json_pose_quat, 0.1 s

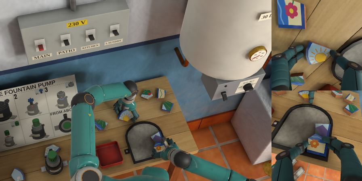R 409 0 32, 52 40 -76, 73 -67 15, 43, tips 0 -31 145, 12 21 145, -12 36 147. L 546 195 17, -1 1 -100, -40 -92 0, 72, tips 0 45 146, 12 -44 146, -12 -44 146. Base. Camera -474 58 1811, 55 6 -84, 21 -97 7
{"right": {"position": [0.409, 0.000, 0.032], "rotation": [0.075, -0.848, -0.400, -0.340], "gripper": 0.043, "thumb": [0.000, -0.031, 0.145], "index": [0.012, 0.021, 0.145], "middle": [-0.012, 0.036, 0.147]}, "left": {"position": [0.546, 0.195, 0.017], "rotation": [0.002, -0.979, 0.202, 0.006], "gripper": 0.072, "thumb": [0.000, 0.045, 0.146], "index": [0.012, -0.044, 0.146], "middle": [-0.012, -0.044, 0.146]}, "base": [0.000, 0.000, 0.000]}

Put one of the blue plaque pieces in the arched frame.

{"right": {"gripper": 0.028, "thumb": [0.000, -0.022, 0.143], "index": [0.012, 0.022, 0.145], "middle": [-0.012, 0.020, 0.144]}, "left": {"position": [0.546, 0.195, 0.015], "rotation": [0.002, -0.979, 0.203, 0.007], "gripper": 0.071, "thumb": [0.000, 0.043, 0.146], "index": [0.012, -0.042, 0.146], "middle": [-0.012, -0.042, 0.146]}}
